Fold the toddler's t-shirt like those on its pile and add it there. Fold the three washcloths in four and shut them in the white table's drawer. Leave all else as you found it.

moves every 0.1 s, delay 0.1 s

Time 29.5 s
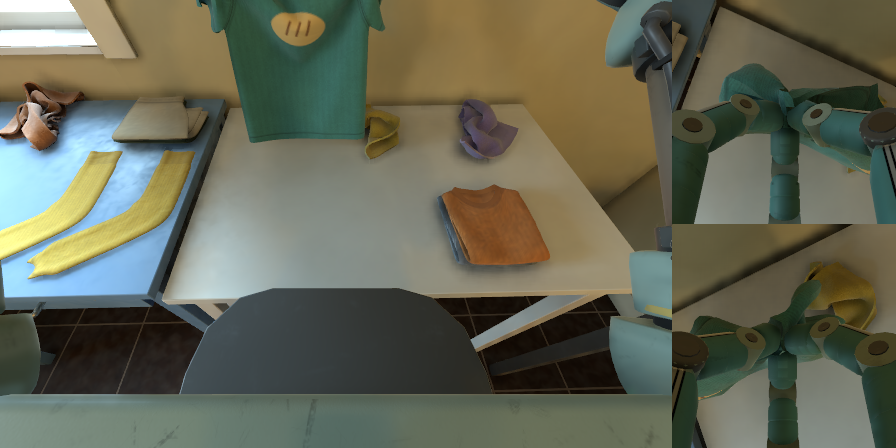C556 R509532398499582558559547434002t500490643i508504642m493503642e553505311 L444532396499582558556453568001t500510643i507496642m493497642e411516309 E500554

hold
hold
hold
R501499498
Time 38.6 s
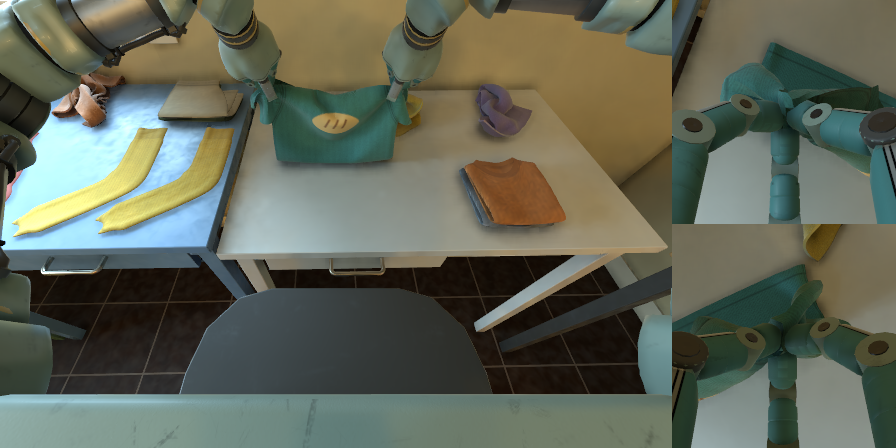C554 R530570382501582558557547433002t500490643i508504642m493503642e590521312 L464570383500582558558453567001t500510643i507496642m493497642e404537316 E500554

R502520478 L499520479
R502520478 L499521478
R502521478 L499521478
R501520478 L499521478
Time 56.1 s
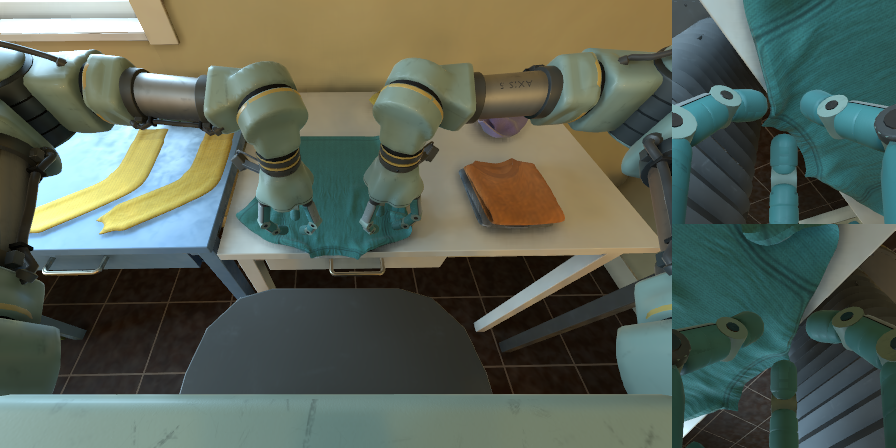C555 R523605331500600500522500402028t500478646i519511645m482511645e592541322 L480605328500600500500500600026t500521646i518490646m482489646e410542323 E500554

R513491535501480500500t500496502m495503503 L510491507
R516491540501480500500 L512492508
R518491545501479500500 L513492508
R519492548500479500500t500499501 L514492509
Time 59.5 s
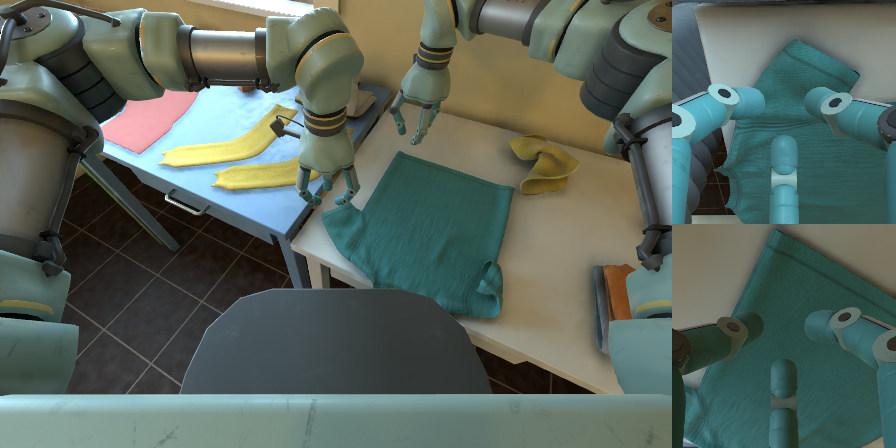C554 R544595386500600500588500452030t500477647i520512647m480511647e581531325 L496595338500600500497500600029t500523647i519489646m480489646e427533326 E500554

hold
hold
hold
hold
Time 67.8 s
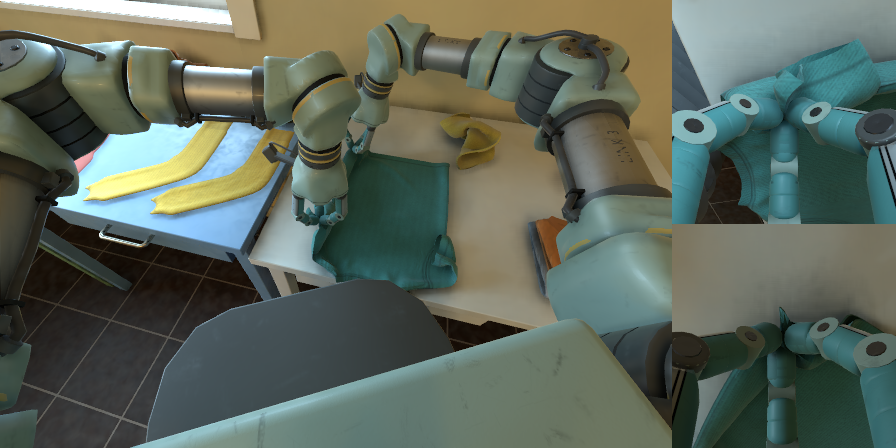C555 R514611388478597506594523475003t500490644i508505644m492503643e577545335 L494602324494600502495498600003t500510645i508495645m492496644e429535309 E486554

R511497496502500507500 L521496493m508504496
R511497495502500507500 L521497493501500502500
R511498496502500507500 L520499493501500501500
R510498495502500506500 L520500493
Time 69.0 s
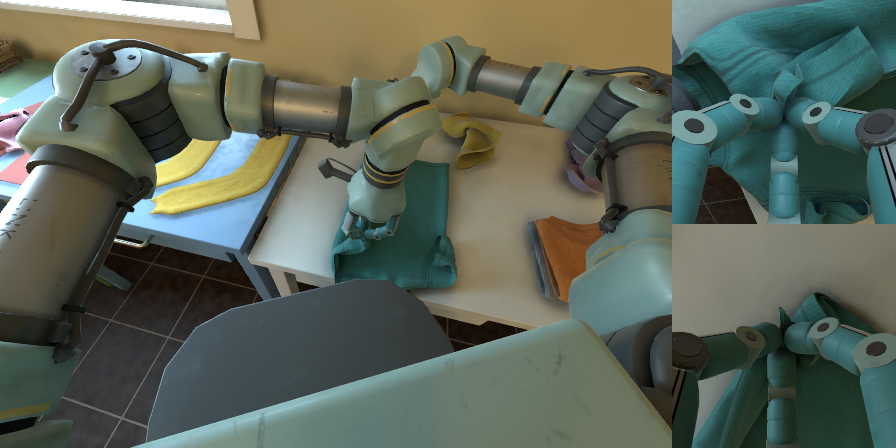C555 R525612385456589512586545477003t500490644i508505644m492503643e598553326 L515606319492600502495497600003t500510645i508495645m493496645e451538311 E486554

R508505496501500505500 L513514496
R506504496501500504500 L511512496
R505503497501500503500 L508509496
R503502498501500502500 L506507497
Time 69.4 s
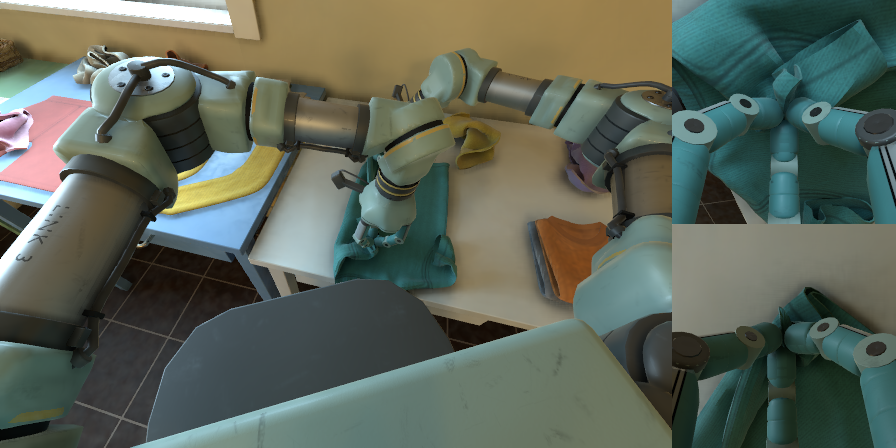C555 R527614384451586513583551477003t500490644i508505644m492503643e602556323 L520611318492600502495497600003t500510645i508495645m493496645e455542311 E486554

R501501498
hold
hold
hold
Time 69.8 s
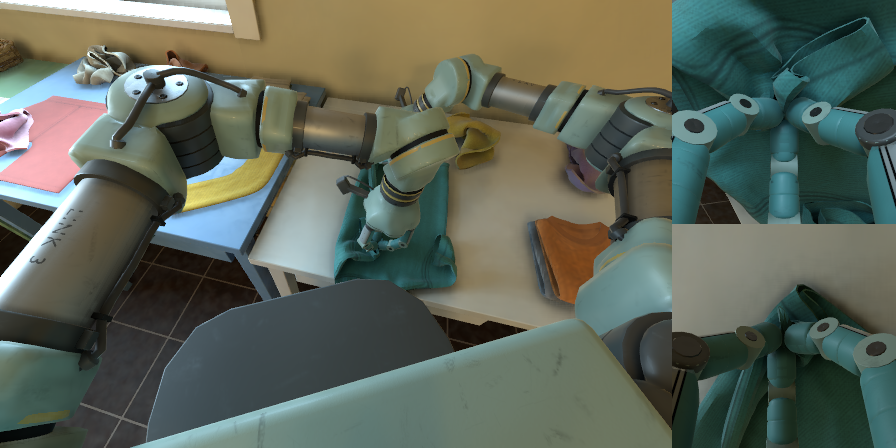C555 R528615384449585514582553478003t500490644i508505644m492503643e603557322 L521613318492600502495497600003t500510645i508495645m493496645e457543311 E486554

hold
hold
R499498499 L499499498
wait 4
Rt500501500i497498499m502500500 L500499498t500497498i496502497m504502497
R500499498t500496501i503502501m497504501 L501501498t500503500i502499500m497498500
R500500498t500493502i507504503m493506503 L502502498t500507501i507496502m492495502
Rt500493502i507504503m493506503 L502502498t500507501i508496502m492495502
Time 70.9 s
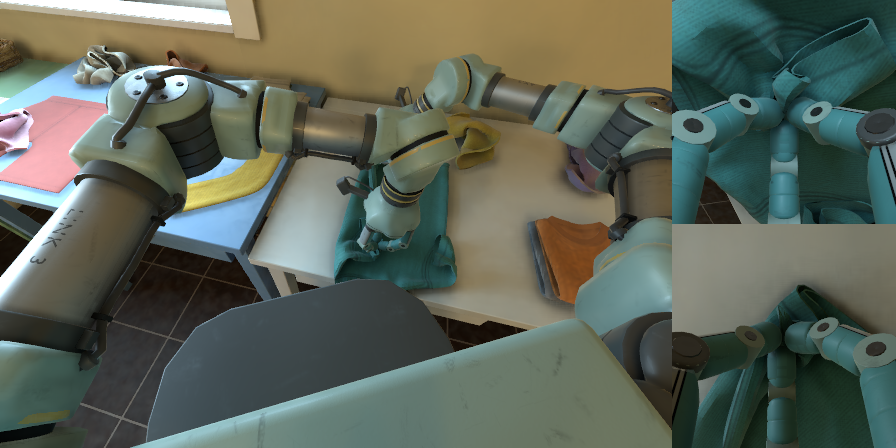C555 R528615384449585514582553478005t500489645i509505644m491504644e603557322 L521613317492600502495497600004t500511645i509495644m492496644e457544311 E486554

R501500498t500493501i507504502m493504502 L503502498t500506501i507496502m493496502
R501499498500500499500t500490501i509505501m491505501 L503501498t500511501i511494501m489494501
R502499498499500498500 L504501498500500499500t500510500
R503498498499500497500t500495500m493504500 L504500499500500498500t500508500i507496500m493496500
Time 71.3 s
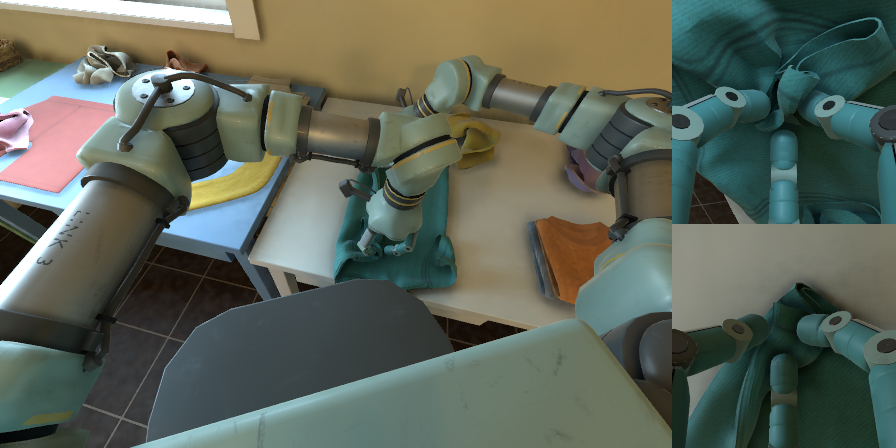C555 R529615384449585514582553478024t500479646i517510647m483509646e604557322 L523615317492600502495497600024t500520646i517490647m483490647e458544311 E486554

R504497498499500496500i503502500m495503500 L504499499
R505496497499500496500 L504499499499500498500
R505496497499500496500m499501500 L505499498499500498500
R506497497499500495500m501500500 L507499498499500497500
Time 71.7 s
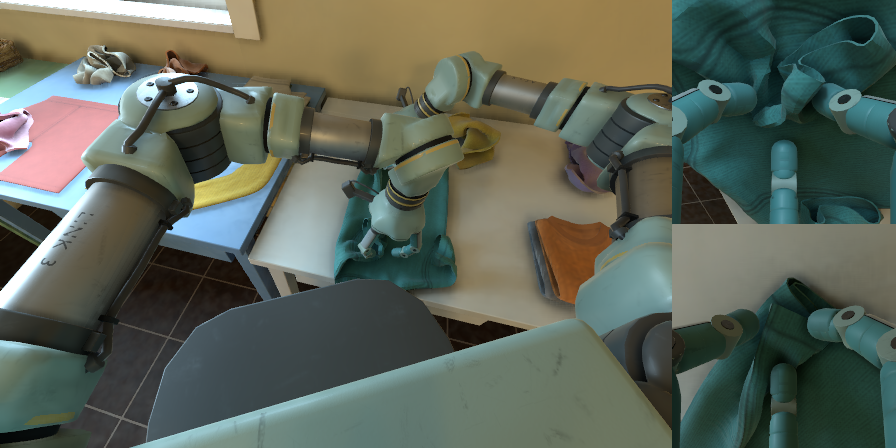C555 R530615384453587513584549477036t500474646i522513647m477513646e603556322 L524615317494600502495498600039t500528646i524486647m476486647e459545311 E486554

R507497497499500494500 L510498497500500497500
R507497496499500494500 L512498497500500497500
R507497496498500494500 L513498497500500497500
R507496496498500493500 L511498497499500497500
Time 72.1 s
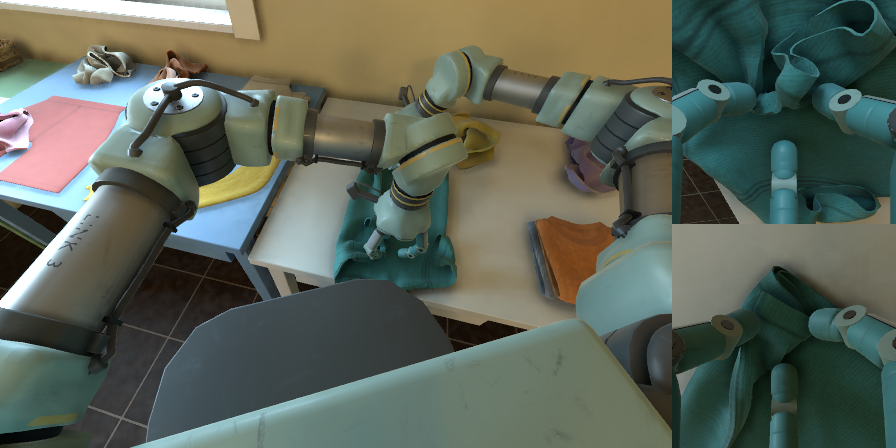C555 R533614383458590512587543476036t500474646i522513647m477513646e603553322 L527615316497600501495499600040t500528646i524486647m476486647e460546311 E486554

R507494496498500492500 L509496498499500497500
R506487496498500491500 L505489498
R505479496498500491500i499499500 L502482498t500497500i498501500m502501500
R506474495497502491500i499500500 L500476498t500497499i495502498m504502498e501489499
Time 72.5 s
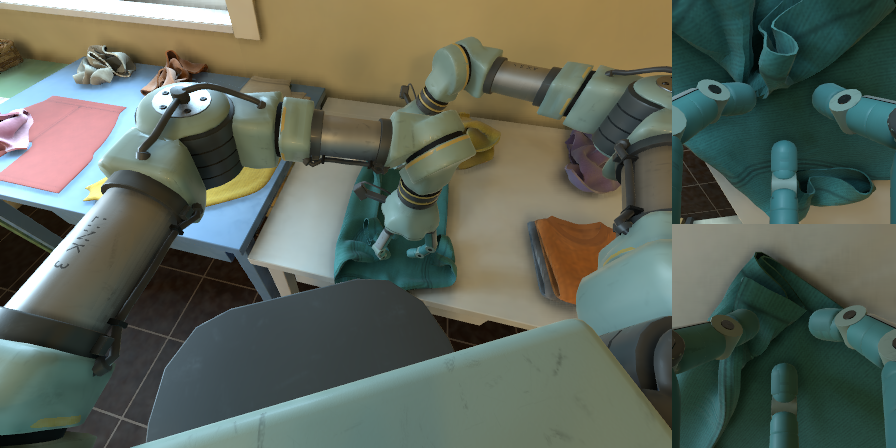C555 R536613382466594509590535475036t500474646i522513647m478513646e602550323 L531614316500600500495500600040t500528646i524486647m476486647e462547311 E486554

R507473494497504491500 L499475498500501500500t500498500i498501500m502501500
R509476493496508491500 L497477499500502500500t500498499i496502499m504502499
R509478492496512492500 L494478500500504500500t500501501i501499501m499499501
R511481489496515492500 L489481500500504500500t500500501i501500501
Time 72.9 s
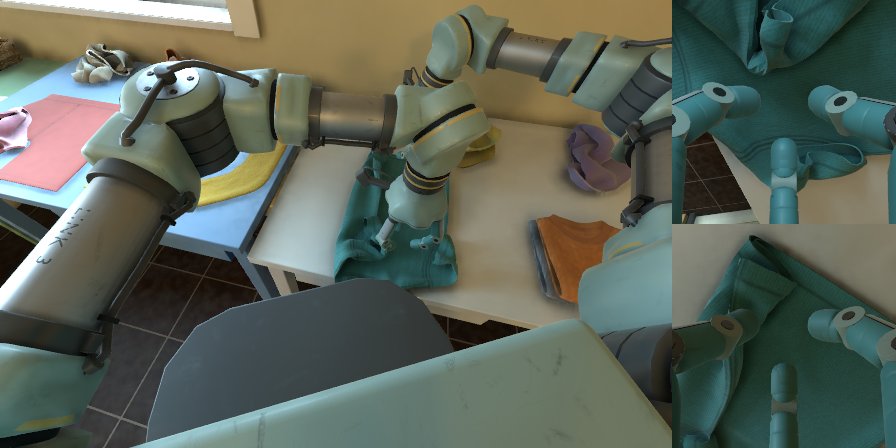C554 R536601379476597507592525471036t500474646i522513647m478513646e598540322 L529602314500600500496500600034t500525646i521488646m479488646e459538309 E486554

R512483487496516493500 L485482500500505500500m498499501
R513484486496516493500 L482483501500504500500i501500500
R514485485496516493500 L481483502500504500500
R514485485496516493500 L480484502500504500500
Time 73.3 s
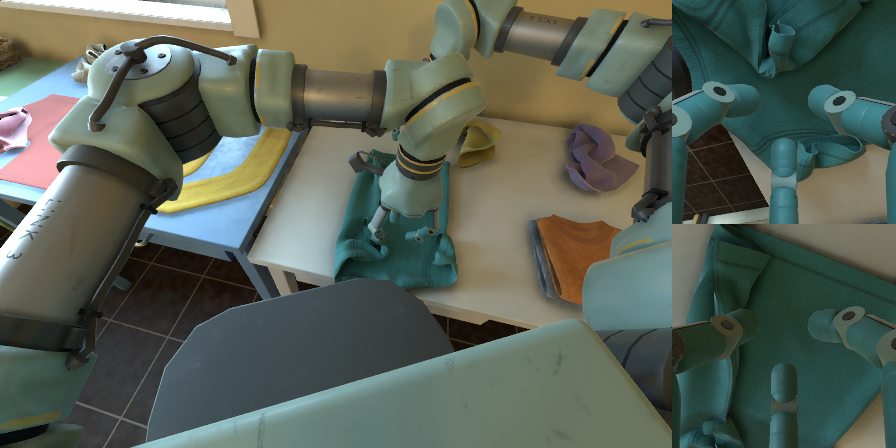C554 R541595375486599506587515453036t500474646i522513647m478513646e599535321 L525596315500600500501500600035t500525647i522487647m478487647e455534309 E486554

R515485485496516492500 L479484502500504500500
R514486486496515493500 L480485501500504500500
R512487488497513494500 L482486501500504500500
R509490490497510495500 L487489500
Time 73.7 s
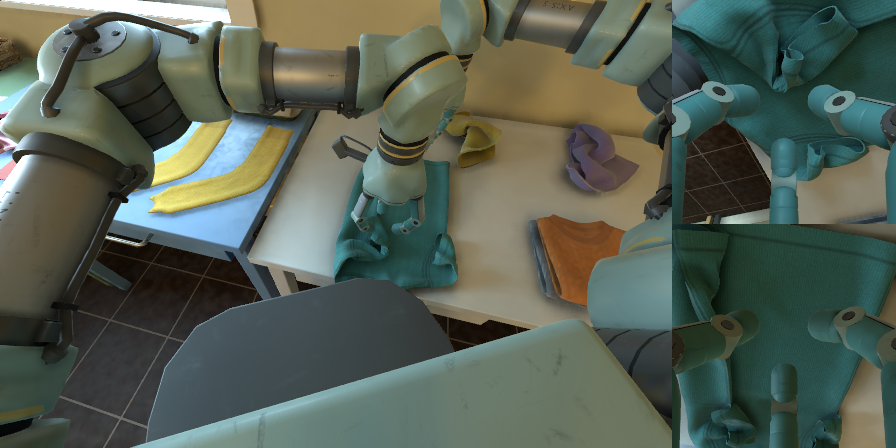C554 R546591370495600503577505437036t500474646i522513647m478513646e600531320 L518591316500600500506500600035t500525647i522487647m478487647e448530309 E486554

R506492492498507496500 L491492500500502500500
R503494495499504498500 L495495500
hold
hold
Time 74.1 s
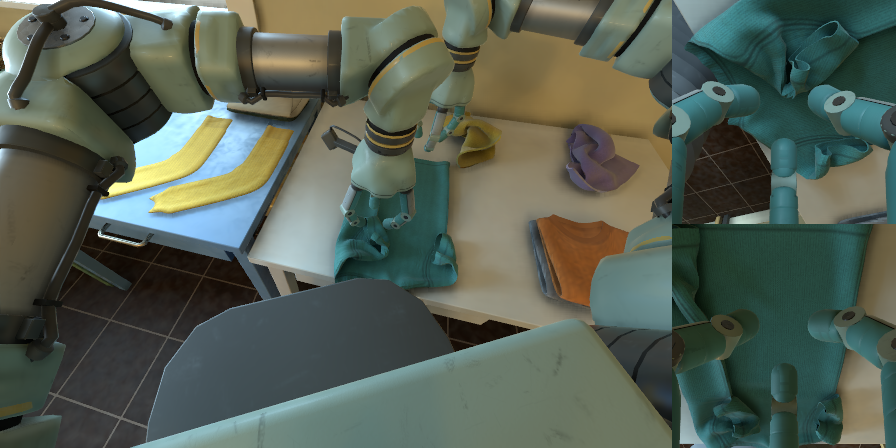C554 R549588368500600500571500430036t500474646i522513647m478513646e600528319 L515588316500600500509500600035t500525647i522487647m478487647e445528308 E486554

hold
R494499495500501500500t500498500i503501500m498501500 L495499501500501500500t500499500m501501500
R487499492500502500500 L489499503501502500500t500495498i495502498m505503498
R478500486500503500500 L481499507501504500500t500498500i498501500m502501500
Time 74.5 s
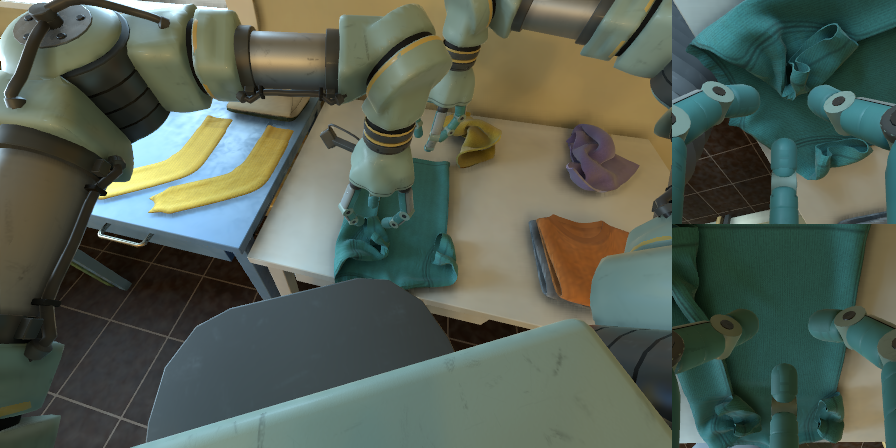C554 R548588367500600500570500429037t500473646i523513647m477514646e600528319 L514588317500600500510500600034t500525647i522487646m478487647e445527308 E486554

R470499482500504500500 L474499510500506500500t500496499i496502499m504502499
R462500477500505500500 L467499513500507500500t500501501i501500501m499499501
R457500473500506500500 L463499515500508500500
R454500471500506500500 L461499517500508500500
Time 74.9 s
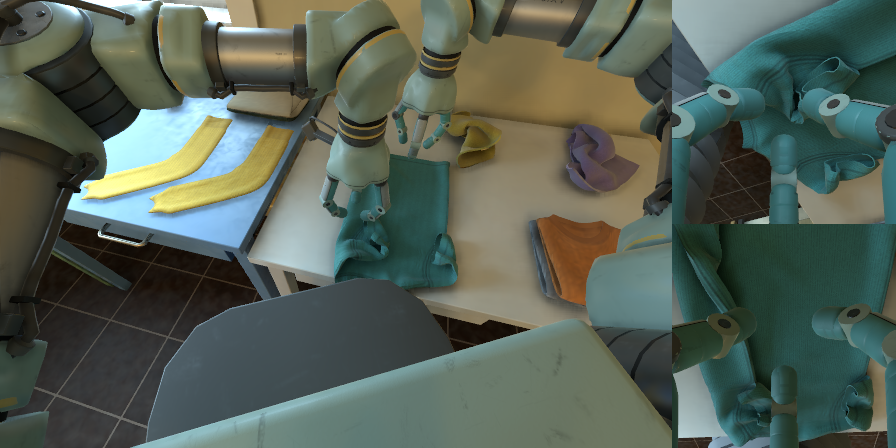C554 R538588361500600500567500425040t500472646i524514647m476514646e597528321 L505588321500600500516500599028t500522646i519489646m481489646e437527308 E486554

R454500471500507500500 L460499517500509500500t500501500
R454500471500507500500 L460499517500509500500
R454501471499507500500 L460500517500509500500
R453501471499506500500 L460500517500508500500
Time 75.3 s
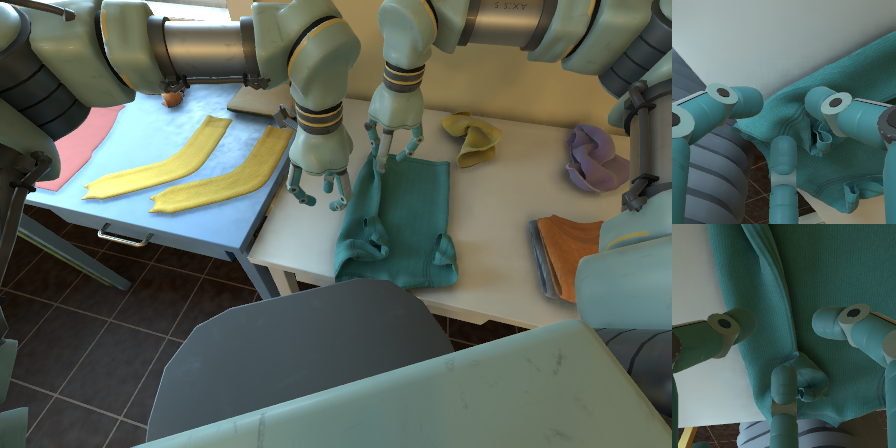C554 R523589352500600501560500420040t500472646i524514647m476514646e589529326 L492588327500600500527500596031t500523647i520489646m480488647e426526306 E486554

R453500471500506500500 L460499517501508500500
R453500471500506500500 L459499517501508500500
R454500471500507500500 L460499517501509500500
R454500471500507501500 L460499517500509500500
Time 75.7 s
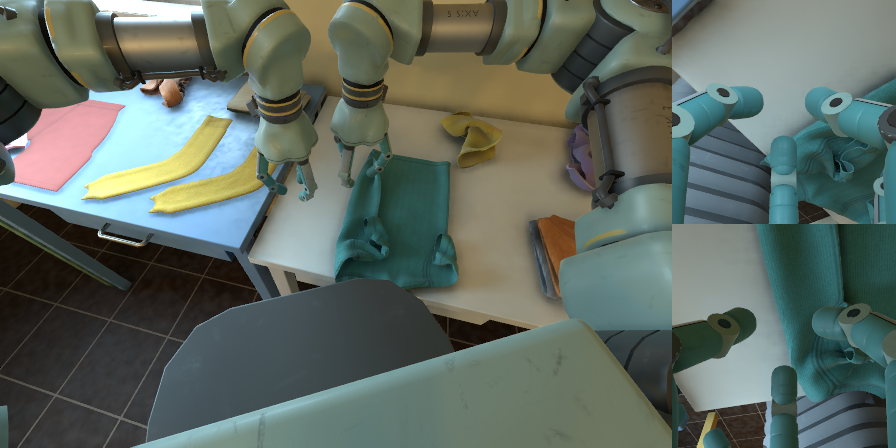C554 R507589342501600500554500416040t500472646i524514647m476514646e577529330 L478588333501600500536500593031t500523647i520489646m480488647e416525303 E486554

R454500471500507501500 L460499517500509501500
R454501471500506501500 L460499517500508501500
R454501472500506500500 L460500517500508500500
R454501472500506500500 L460500517500508500500
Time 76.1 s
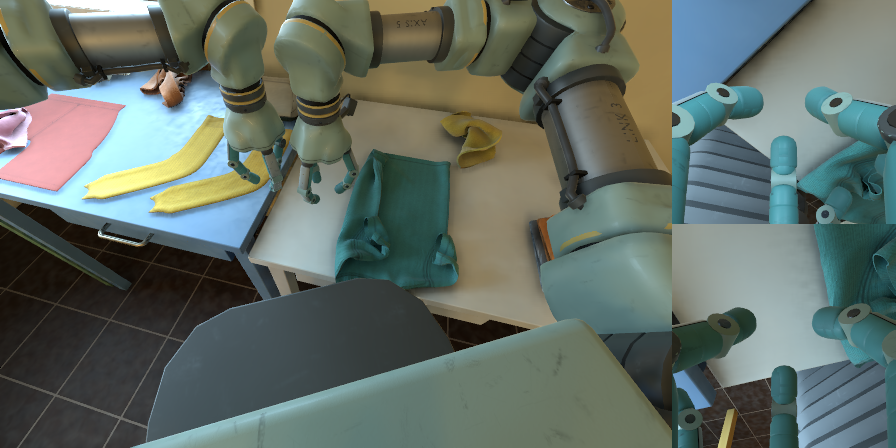C554 R491590333500600500547500412040t500472646i524514647m476514646e563530334 L465589340500600500546500589031t500523647i520489646m480488647e408525300 E486554

R453501471500507500500 L460499517500509500500
R453500471500507500500 L460499518501509500500
R454500471500507500500 L461499518501509500500
R455500471500506500500 L461499517500508500500
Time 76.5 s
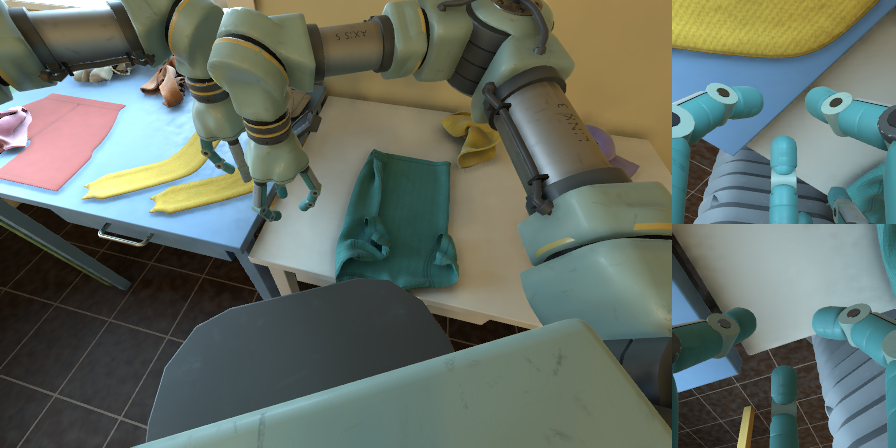C554 R475591323501600500540500408040t500472646i524514647m476514646e546531335 L451589346501600500555500584031t500523647i520489646m480488647e402524296 E486554

R455501471500506501500 L461499517500508500500
R455501472500506501500 L461499517500508501500
R455501472500507501500 L461499517501509501500
R455500472500507500500 L461499517501509501500
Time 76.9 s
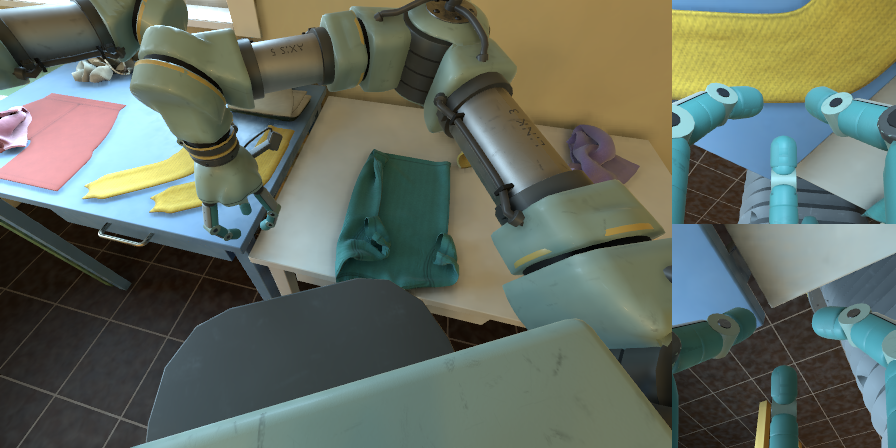C554 R459591314501600500533500406040t500472646i524514647m476514646e529532333 L437589353501600500563500578031t500523647i520489646m480488647e399525294 E486554

R456500472500507500500 L462499517500509500500
R459500474500506501500 L465500516500508500500
R464500477500505501500 L469500514500507500500
R472500481500504501500 L476499510501505500500
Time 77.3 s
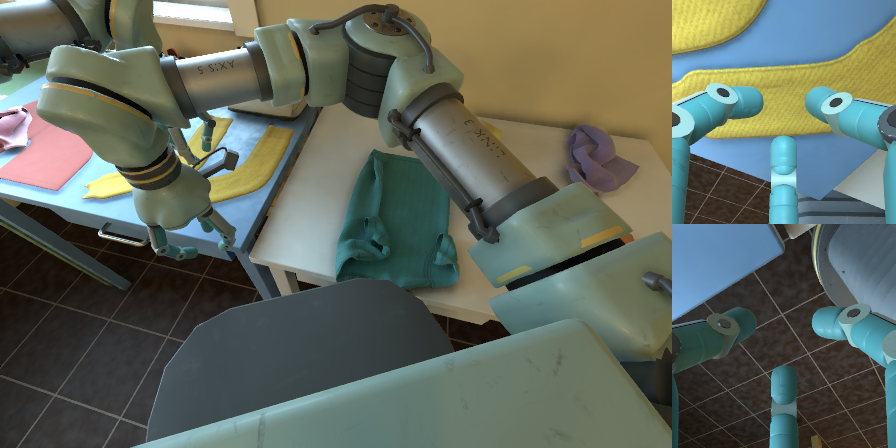C554 R444592305501600500525500403040t500472646i524514647m476514646e512533327 L424589359501600500570500571031t500523647i520489646m480488647e398525294 E486554

R480500486 L483498507501504501500
R489499492 L491498504
R496499496
hold
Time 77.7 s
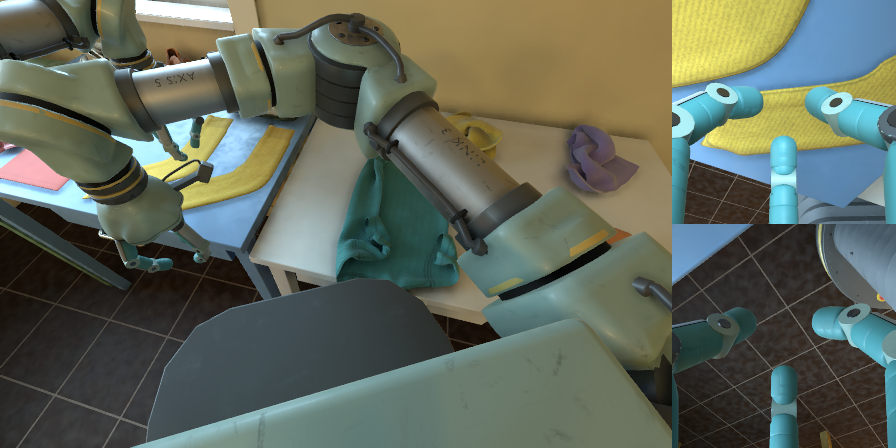C554 R437594305501600500522500402040t500472646i524514647m476514646e504536326 L419591366500600500574499567031t500523647i520489646m480488647e398528298 E486554

hold
L501499498500500500500
hold
hold
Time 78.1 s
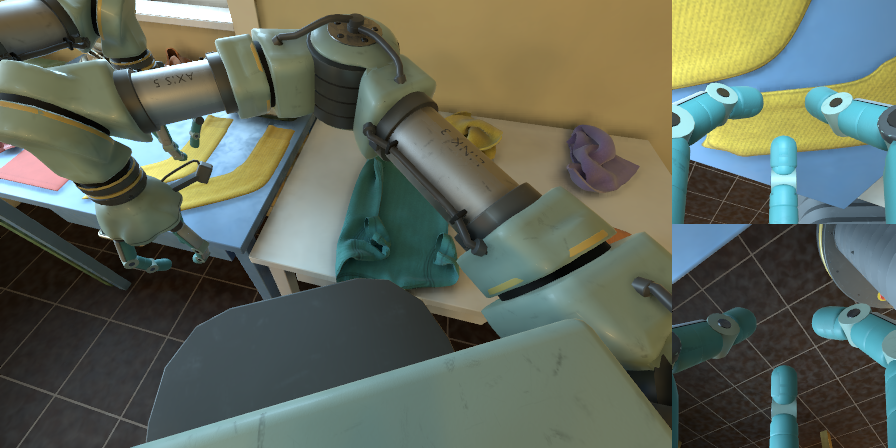C554 R437592301500600500523500403040t500472646i524514647m476514646e503534322 L418589362500600500573500568031t500523647i520489646m480488647e398526294 E486554

R502499499500501500500 L502498499
R503499500 L503498499
hold
hold
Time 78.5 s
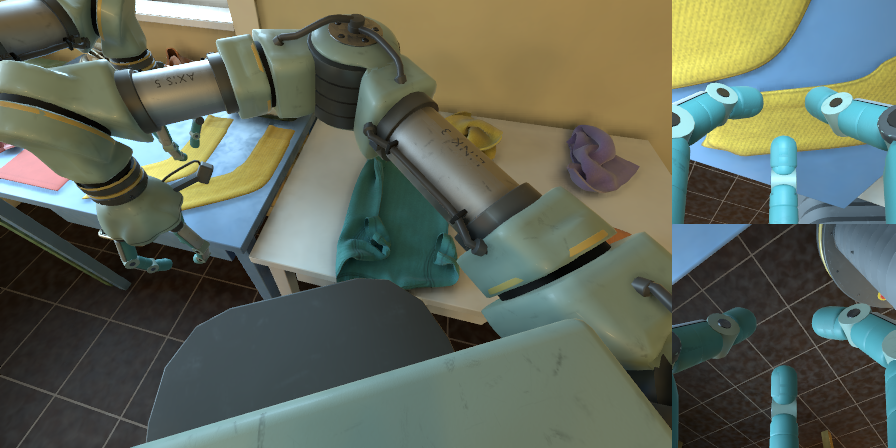C554 R437592301500600500522500402040t500472646i524514647m476514646e504534323 L418589362500600500573500568031t500523647i520489646m480488647e398526294 E486554

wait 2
B500500498
B500501491
B500501482
B500502471
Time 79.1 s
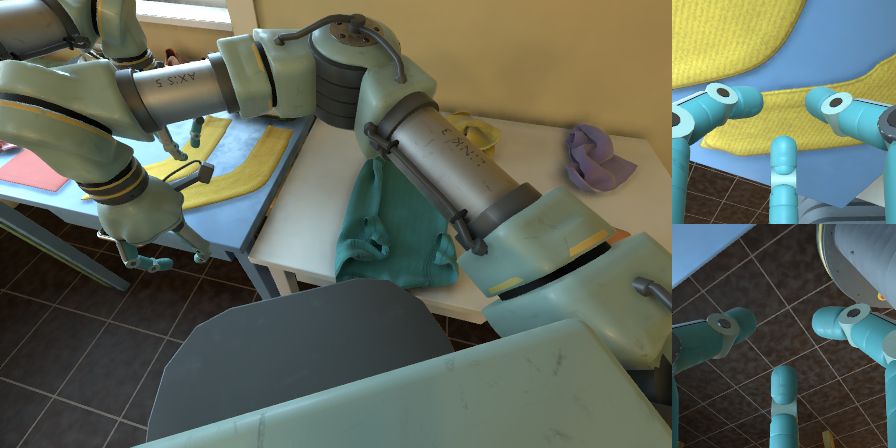C554 R438592301500600500521500402040t500472646i524514647m476514646e504534323 L419589362500600500574500567031t500523647i520489646m480488647e398526295 E486554

L502499499 B500503462
B500504453
B500504445
B499504438
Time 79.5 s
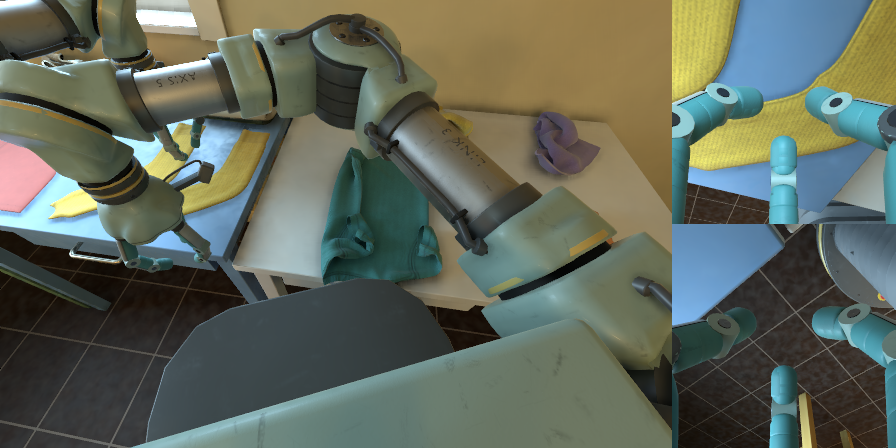C554 R439592302500600500520500402040t500472646i524514647m476514646e506534323 L421589363500600500575500566031t500523647i520489646m480488647e399526296 E486554

B499504432
B500505426
B500506422
B500506419
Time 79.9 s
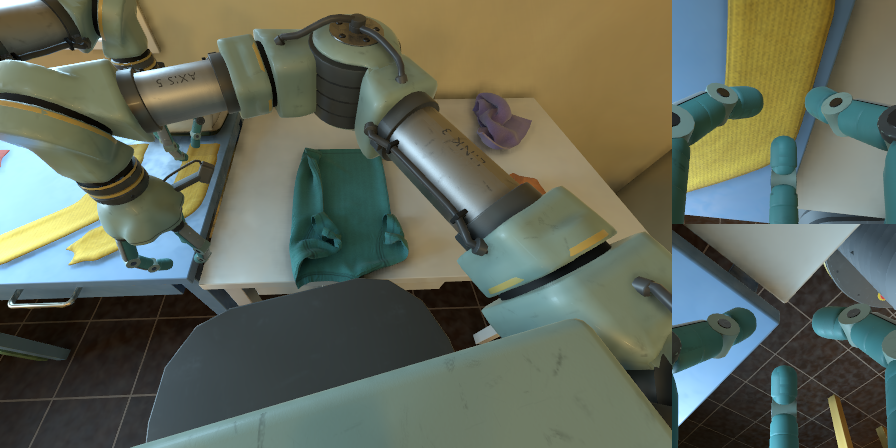C555 R441594304500600500520500402040t500472646i524514647m476514646e508536325 L424592365500600500575500566031t500523647i520489646m480488647e401528298 E486554

B500506417
B500506417
B500505417
B500505419
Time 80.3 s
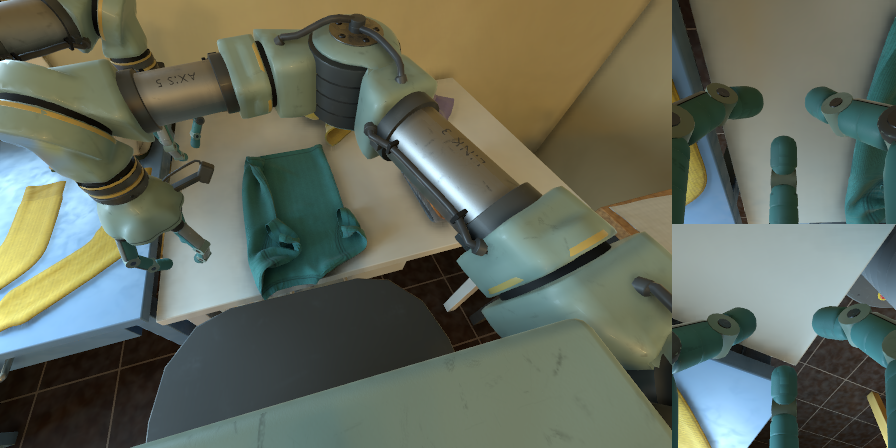C554 R442595307500600500518500402040t500472646i524514647m476514646e509537326 L425593368500600500576500565031t500523647i520489646m480488647e402529301 E486554

B500505422
B500505427
B500505432
B499505438
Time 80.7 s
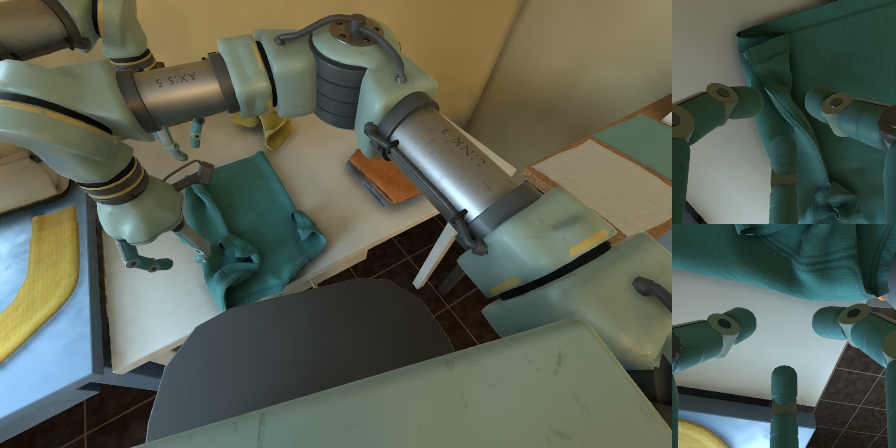C555 R440595306500600500518500402040t500472646i524514647m476514646e507537325 L423592367500600500576500565031t500523647i520489646m480488647e400529300 E486554

B499504445
B500503453
B500503462
B500502472
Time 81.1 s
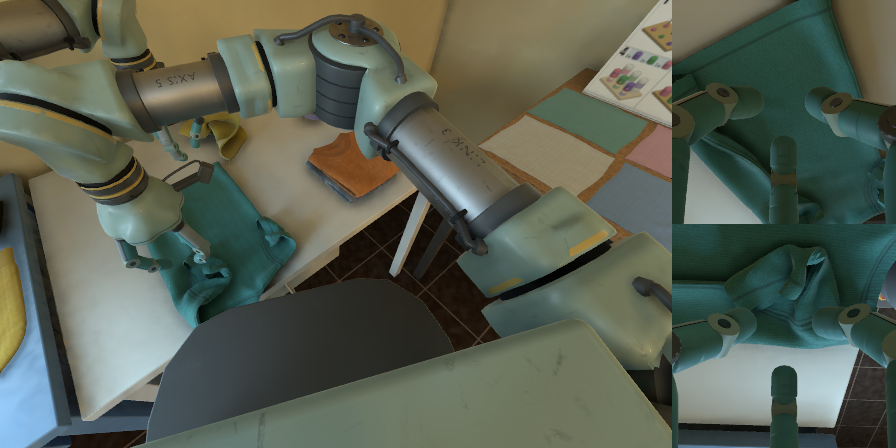C554 R440593306500600500521500402040t500472646i524514647m476514646e507534328 L422590368500600500574500567031t500523647i520489646m480488647e400527300 E486554

B500501482
B500500491
hold
hold
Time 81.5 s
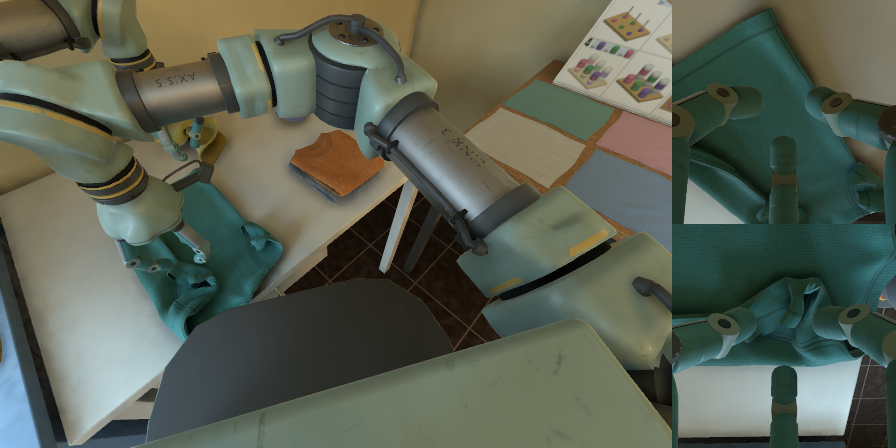C554 R439593306500600500522500402040t500472646i524514647m476514646e506534328 L420590367500600500573500568031t500523647i520489646m480488647e400527299 E486554

hold
hold
hold
E514500
E542500
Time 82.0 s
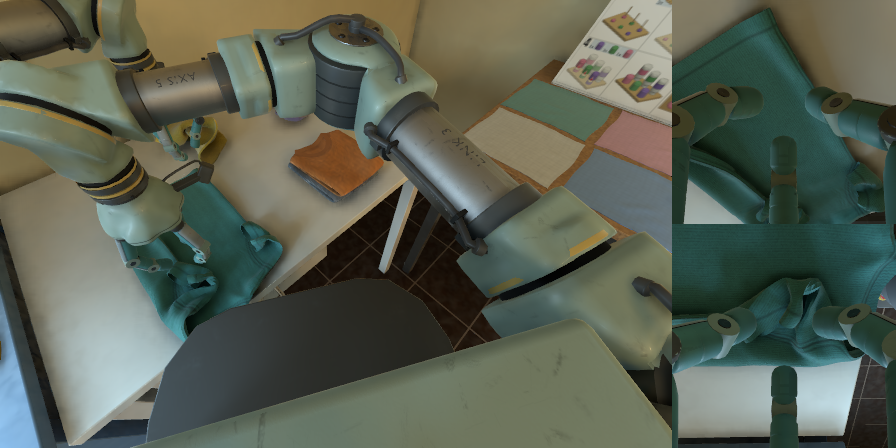C554 R439593306500600500522500402040t500472646i524514647m476514646e505534328 L420590367500600500573500568031t500523647i520489646m480488647e399527299 E486554

E574500
E595500
E595500
E574500
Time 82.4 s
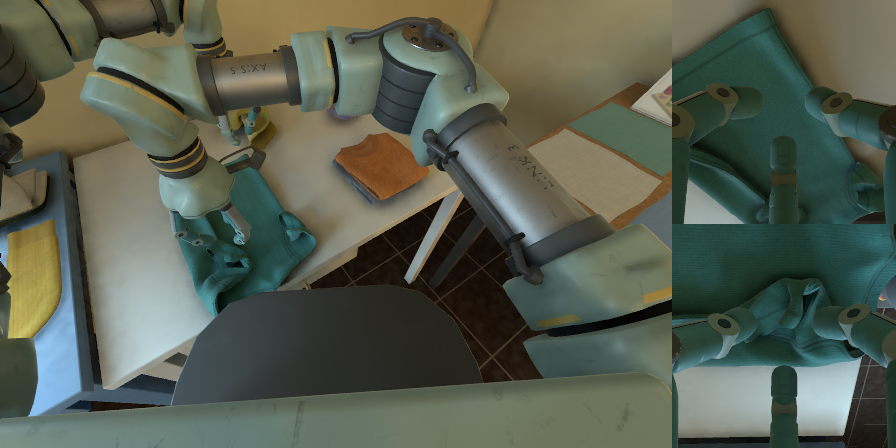C555 R452595314500600500503500400040t500472646i524514647m476514646e522537323 L446592378500600500585500552031t500523647i520489646m480488647e412529315 E500554

hold
hold
hold
hold
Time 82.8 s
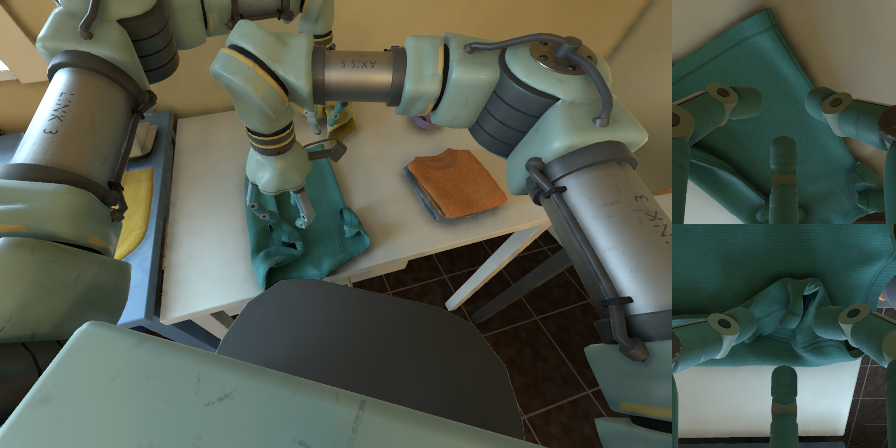C555 R481594324500600500474500403040t500472646i524514647m476514646e550536312 L493592386500600500597500526031t500523647i520489646m480488647e443528336 E514554

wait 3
R500500499500498500500t500491500i507504500m493504500
R499501500500496500500t500483500i514508500m485508500
R497504502500492500500t500479500i518510500m482510500
R496506503500490500500
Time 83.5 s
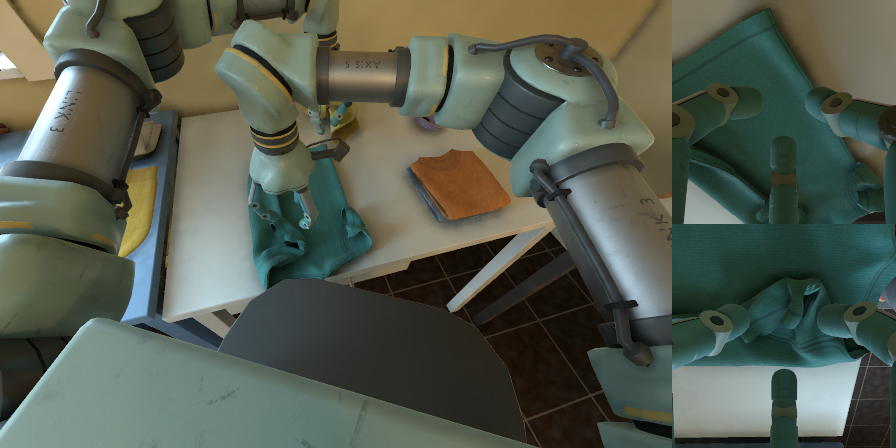C555 R482595324500600500475500403054t500464647i530517647m470517646e551536312 L495592386500600500597500525031t500523647i520489646m480488647e444528337 E514554

R494508504500487500500
R493508506501485500500m497502500
R493509506501484501500i501501500
R493509506501484501500
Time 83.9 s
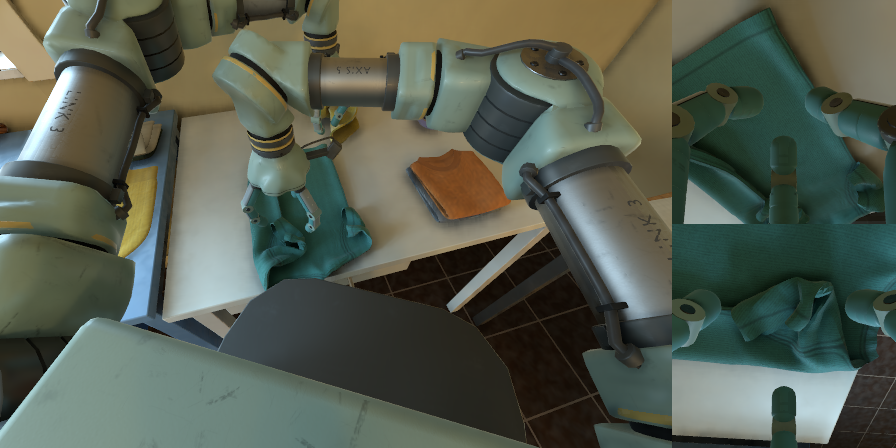C555 R480597326500600499489499401083t500450647i543524647m457525646e548537311 L495592386500600500597500525031t500523647i520489646m480488647e444528337 E514554

R494510505500484500500
R494509505500483500500
R496510504500484500500
R497510502500486501500
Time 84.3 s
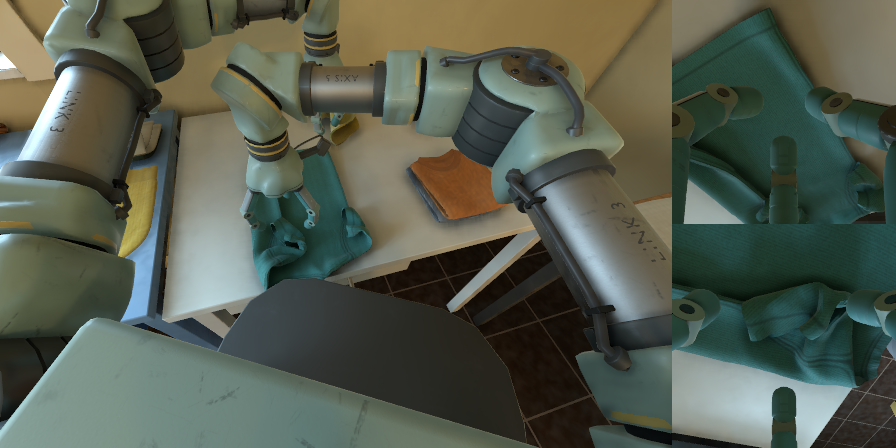C555 R477601328500600500508500400084t500450647i543525647m457525646e545538311 L495592386500600500597500525031t500523647i520489646m480488647e444528337 E514554

R499511500500490500500
R500512500
R501514500
R501515499
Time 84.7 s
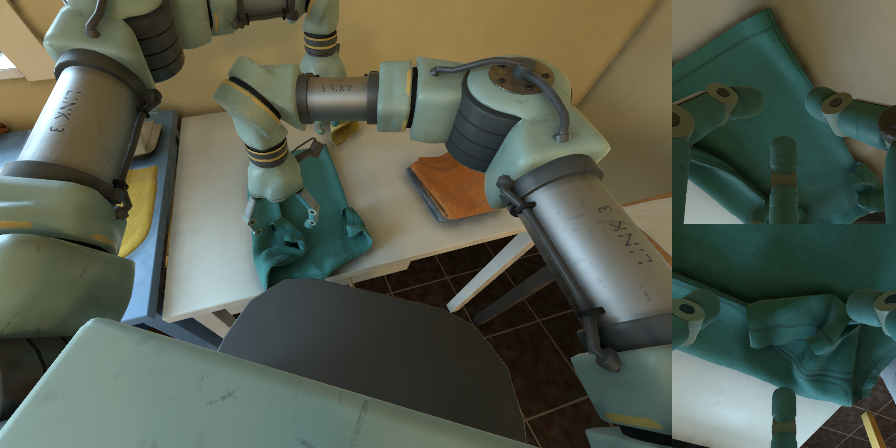C555 R476605329500600499522499402084t500450647i543525647m457525646e544540311 L495592386500600500597500525031t500523647i520489646m480488647e444528337 E514554

R501514499
R500513499
R500511500
R501509500
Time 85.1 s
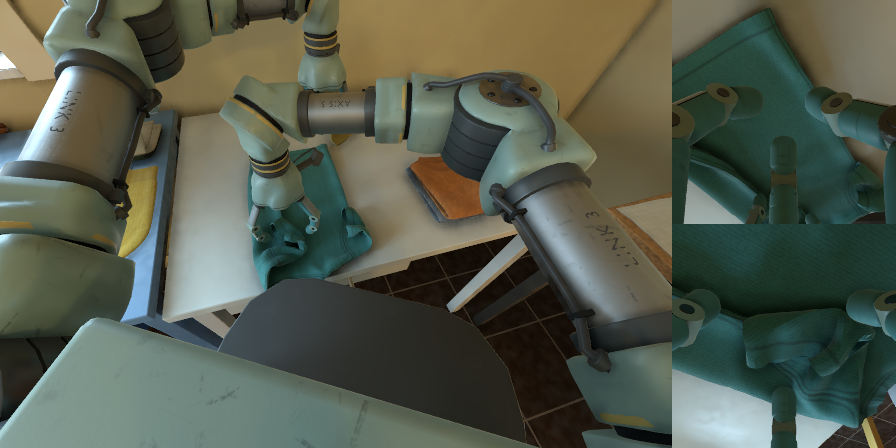C555 R476611329500600499522499402084t500450647i543525647m457525646e544544312 L495592386500600500597500525031t500523647i520489646m480488647e444528337 E514554

R502506500
R503502501
R506500504
R509499507
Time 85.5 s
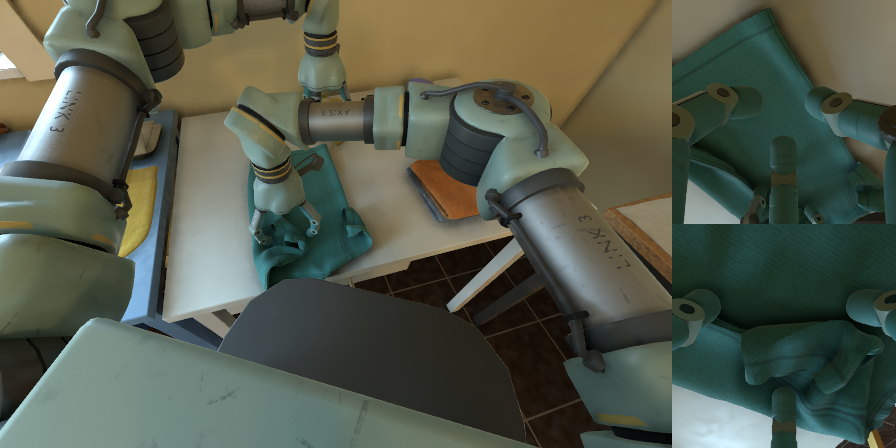C555 R477614330500600500522499402084t500450647i543525647m457525646e544546312 L495592386500600500597500525031t500523647i520489646m480488647e444528337 E514554

R512499510
R514499511
R515499512
R515499511
